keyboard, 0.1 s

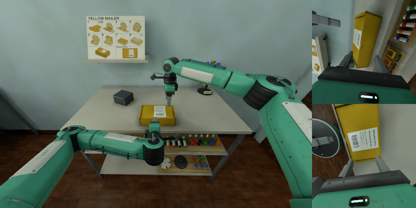R 72 349 526, -1 100 0, 0 0 100, 69. L -4 424 398, 1 37 93, 1 93 -37, 68. Base. Head 0 35. Camera 1298, 0 58 82, 100 0 0

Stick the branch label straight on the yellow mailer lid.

R> d9 r9 w7 L> a14 r10 s7 z2
